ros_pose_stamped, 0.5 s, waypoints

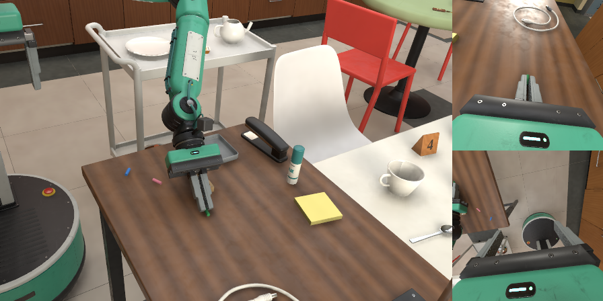R 568 104 1058, 0 0 -100, 0 -100 0, 110. L 712 418 796, 80 -13 -58, -17 -99 -1, 6. Camera 1239 84 1386, -66 47 -58, 52 85 8
right_pose: {position: {x: 0.5685, y: 0.1039, z: 1.0582}, orientation: {x: 1.000, y: 0.000, z: -0.001, w: 0.001}}
right_gripper: {position: 0.1100}
left_pose: {position: {x: 0.7119, y: 0.4177, z: 0.7957}, orientation: {x: 0.885, y: -0.077, z: 0.457, w: 0.033}}
left_gripper: {position: 0.0056}

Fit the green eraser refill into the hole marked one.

right_pose: {position: {x: 0.5685, y: 0.1042, z: 1.0578}, orientation: {x: 1.000, y: 0.000, z: 0.000, w: 0.000}}
left_pose: {position: {x: 0.7106, y: 0.4187, z: 0.8142}, orientation: {x: 0.887, y: -0.072, z: 0.455, w: 0.030}}
left_gripper: {position: 0.0004}
